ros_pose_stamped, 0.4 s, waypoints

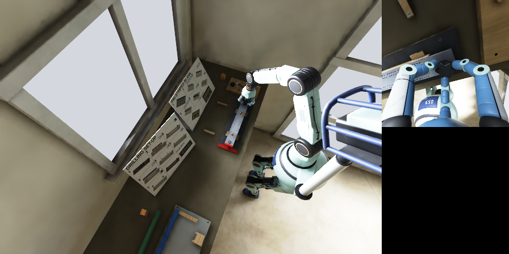R 373 -249 76, -1 1 -100, -76 -64 0, 32, tips 0 -24 146, 20 12 145, -21 11 146. Base. Camera 343 646 1238, 23 -42 -88, -90 -43 -3
pose: {position: {x: 0.3730, y: -0.2492, z: 0.0761}, orientation: {x: -0.907, y: 0.422, z: 0.008, w: 0.004}}
gripper: {position: 0.0318}
thumb: {thumb_x: 0.0000, thumb_y: -0.0237, thumb_z: 0.1463}
index: {index_x: 0.0204, index_y: 0.0122, index_z: 0.1453}
middle: {middle_x: -0.0214, middle_y: 0.0115, middle_z: 0.1458}
base: {forward: 0.0000, left: 0.0000, turn_left: 0.000}

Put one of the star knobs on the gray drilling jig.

pose: {position: {x: 0.3737, y: -0.2504, z: 0.0754}, orientation: {x: -0.611, y: 0.792, z: 0.007, w: 0.000}}
gripper: {position: 0.0169}
thumb: {thumb_x: 0.0000, thumb_y: -0.0106, thumb_z: 0.1410}
index: {index_x: 0.0058, index_y: 0.0045, index_z: 0.1388}
middle: {middle_x: -0.0060, middle_y: 0.0033, middle_z: 0.1385}
base: {forward: 0.0000, left: 0.0001, turn_left: 0.000}
